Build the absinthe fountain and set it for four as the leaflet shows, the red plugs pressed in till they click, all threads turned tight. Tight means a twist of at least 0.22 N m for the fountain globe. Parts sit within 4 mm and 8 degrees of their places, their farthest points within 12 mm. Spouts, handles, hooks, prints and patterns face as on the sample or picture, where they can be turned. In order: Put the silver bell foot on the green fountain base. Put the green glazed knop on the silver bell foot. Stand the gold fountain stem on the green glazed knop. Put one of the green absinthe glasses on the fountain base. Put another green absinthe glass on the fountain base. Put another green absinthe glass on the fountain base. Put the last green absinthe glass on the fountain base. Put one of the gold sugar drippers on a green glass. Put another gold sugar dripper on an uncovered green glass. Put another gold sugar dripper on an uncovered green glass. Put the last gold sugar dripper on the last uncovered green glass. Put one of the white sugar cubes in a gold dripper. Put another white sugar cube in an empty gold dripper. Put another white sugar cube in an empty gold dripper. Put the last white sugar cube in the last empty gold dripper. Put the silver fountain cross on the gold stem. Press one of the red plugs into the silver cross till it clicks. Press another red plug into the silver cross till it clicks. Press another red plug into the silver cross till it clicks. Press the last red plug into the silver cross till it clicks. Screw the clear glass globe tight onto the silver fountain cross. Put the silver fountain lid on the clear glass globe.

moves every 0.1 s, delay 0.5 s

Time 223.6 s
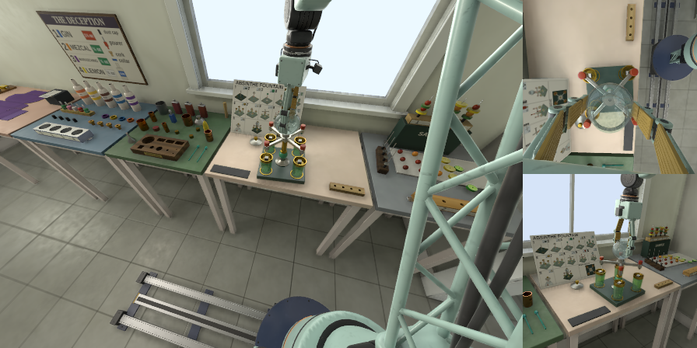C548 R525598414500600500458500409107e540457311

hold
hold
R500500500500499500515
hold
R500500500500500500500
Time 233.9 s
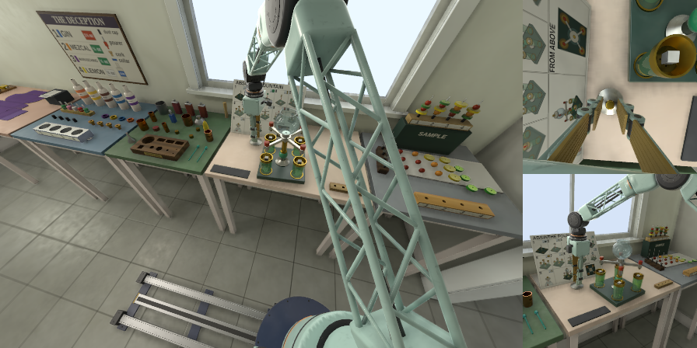C548 R489651460500600500471500404036e516508362

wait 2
R500492500
R500482500
R500466500
R501455499
R502447497
R504445495
R506446492
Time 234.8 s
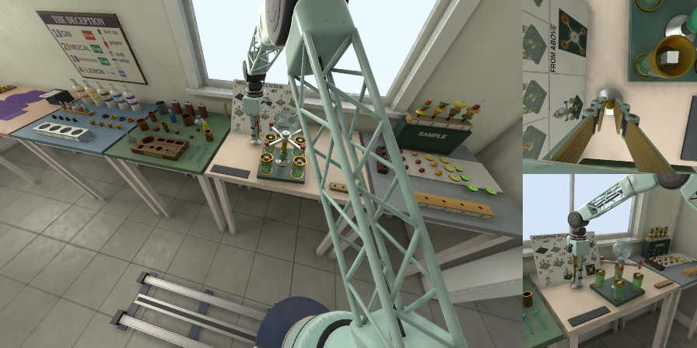C548 R489649460500600500471500404021e516507362

R508446490
R510447487
R512448485
R514450482
R515451479
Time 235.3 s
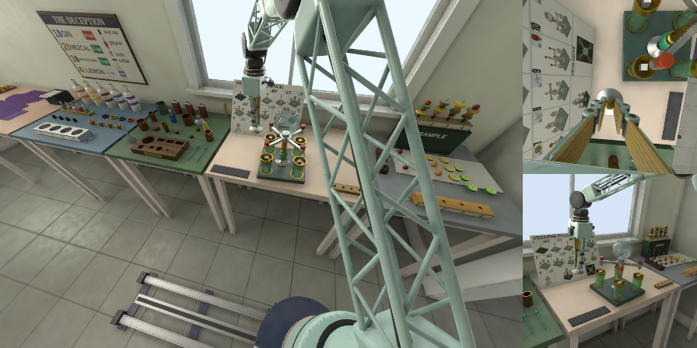C548 R490625459500600501471501404021e519496354

R516453477
R518454476
R520455474
R522459471
R525467466
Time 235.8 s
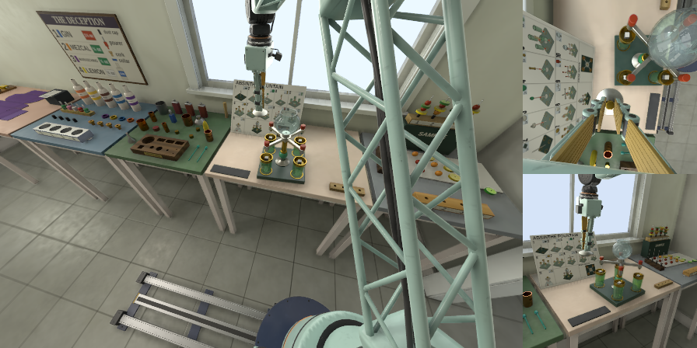C548 R497597451500600501471501404021e524482342

R528476462
R531486458
R533493457
R529499461
R524501469
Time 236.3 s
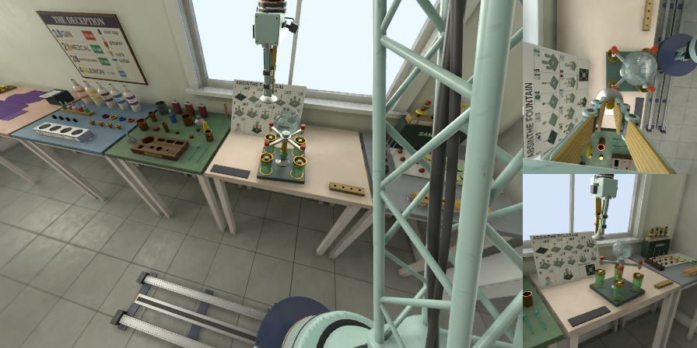C548 R507575438499600501471501404021e531467326

R514505481
R506508492
R501509499
R500506500
hold
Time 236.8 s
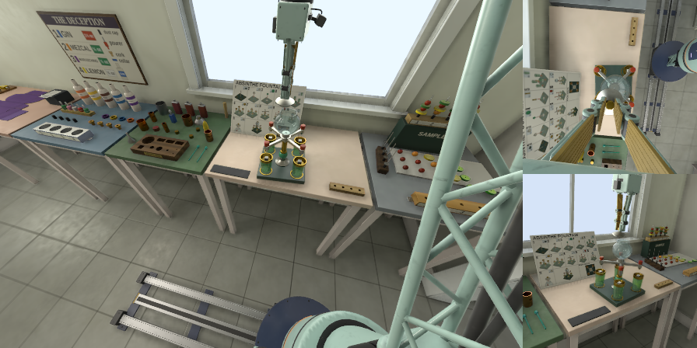C548 R522569417499600502471501404021e540454305

R500501500
hold
hold
R500504500
R500509500
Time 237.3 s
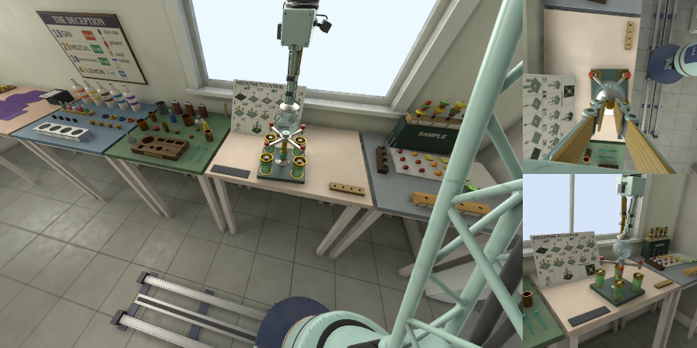C548 R525572414500600500471500404021e541453303

R500512500
R500511500500500500515
R500507500
hold
hold
hold
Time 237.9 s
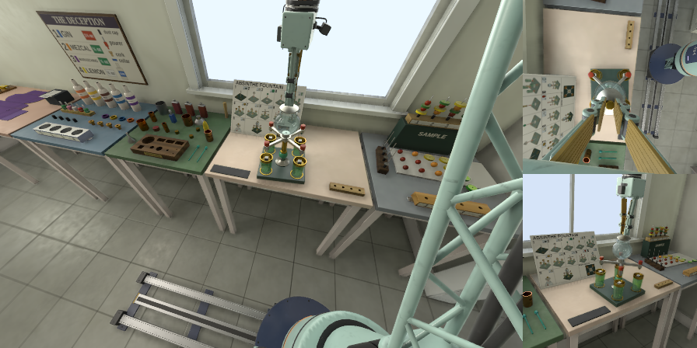C548 R525574414500600500471500404021e541453303

hold
R500495500
R500487500
R500475499
R500466499
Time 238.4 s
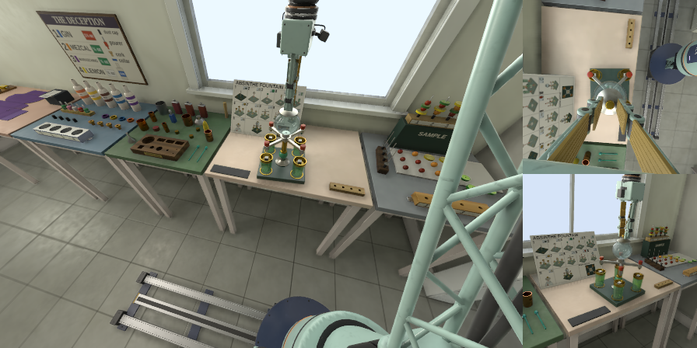C548 R525577414500600500471500404036e541453304

R500465500
R500470500
R500480500
R500487500500500500534
R500494501
R500496500
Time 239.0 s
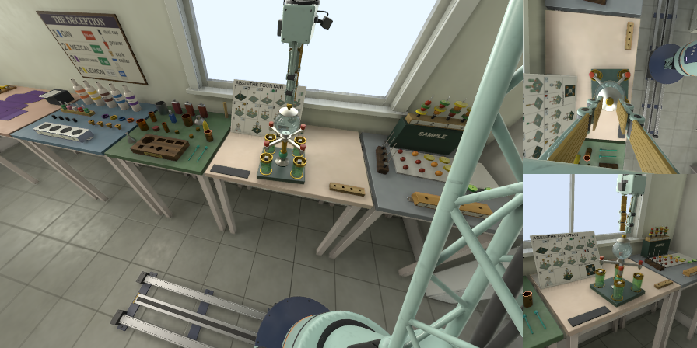C548 R525568414500600500471500404036e542452301

hold
hold
hold
hold
hold
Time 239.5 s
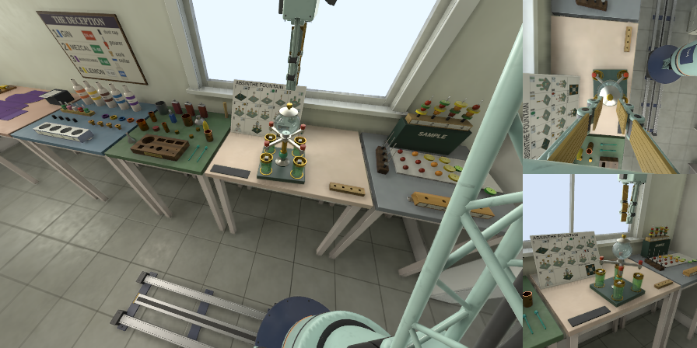C548 R525558414500600501471501404036e542451299

hold
hold
hold
hold
hold
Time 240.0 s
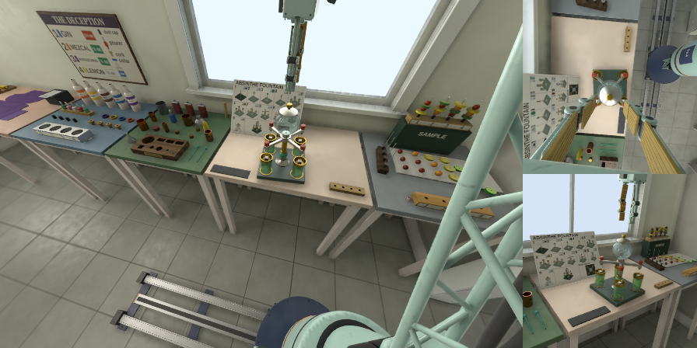C548 R525557414500600500471500404070e542451299

hold
hold
hold
hold
hold
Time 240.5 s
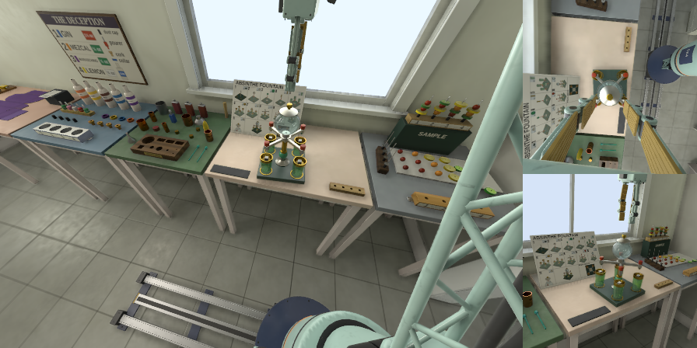C548 R525557414500600500471500404070e542451299

done
